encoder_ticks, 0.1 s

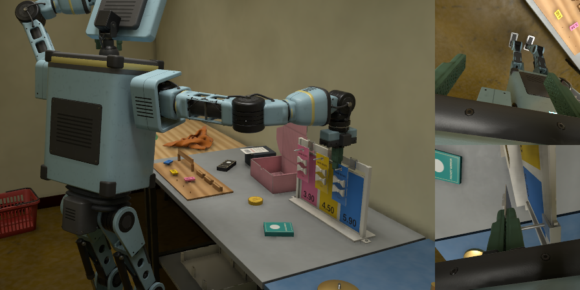R joints 106 99 -92 67 87 -92 -90, 234 -776 233, 0 -1 -100, 85 -53 1, 0. L joints 2 137 50 109 -33 101 -130, 269 247 557, 0 0 -100, 0 -100 0, 110. Torso joints 508. Base. Camera -1227 -1265 747, 80 52 -28, 54 -84 0
3251,3178,998,2815,3039,997,1024,0,2074,3602,2622,3286,1672,3193,568,110,508,0,0,2048

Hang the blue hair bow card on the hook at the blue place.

3246,3145,997,2769,3041,1003,1009,0,2074,3601,2622,3287,1672,3193,568,110,508,0,0,2048
